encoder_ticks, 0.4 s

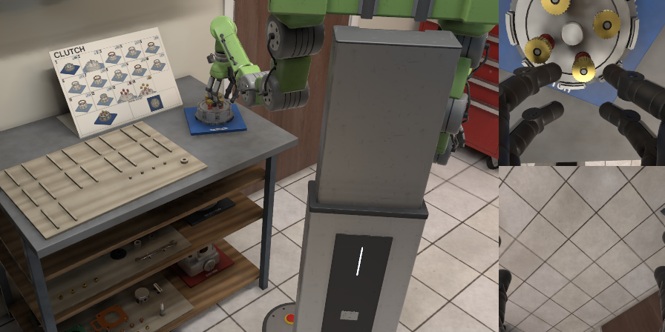R joints 20 -32 52 99 105 165 -5, 350 -297 85, 0 0 -100, 0 100 0, 126, tips 18 -74 147, 18 74 147, -18 74 147, -18 -74 147. L joints 26 11 44 56 123 144 -133, 520 411 105, 0 0 -100, 64 -77 1, 32, tips 19 24 147, 18 -24 147, -18 -24 146, -18 24 146. Torso joints 747. Base. Camera -1206 246 976, 83 3 -55, 6 -100 3
2280,1680,2637,3172,3244,3921,1988,126,18,-74,147,18,74,147,-18,74,147,-18,-74,147,2344,2169,2550,2690,3449,3690,532,32,19,24,147,18,-24,147,-18,-24,146,-18,24,146,747,0,0,2048

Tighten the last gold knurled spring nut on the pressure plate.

2280,1680,2637,3172,3244,3921,1988,126,18,-74,147,18,74,147,-18,74,147,-18,-74,147,2329,2242,2467,2718,3418,3727,897,31,19,24,147,18,-23,147,-18,-24,146,-18,24,146,747,0,0,2048
